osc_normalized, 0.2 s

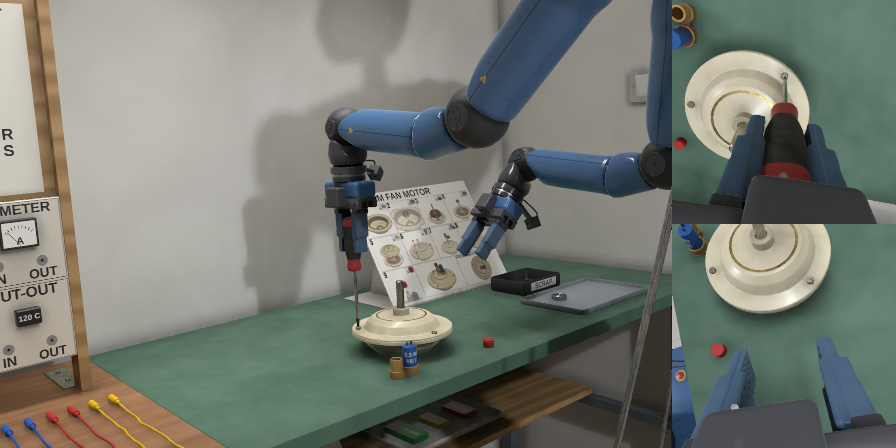R 468 -214 166, 33 58 -74, 87 -50 0, 50. L 618 19 212, 0 0 -100, 95 -30 0, 30. Base. Camera -78 1168 438, 53 -84 -14, -85 -53 -6

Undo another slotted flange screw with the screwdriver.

[0.000, 0.000, 0.000, 0.000, 0.000, 0.000, -0.06, -0.003, -0.001, 0.007, -0.004, -0.005, 0.720, 1.00, 0.000, 0.000, 0.000]
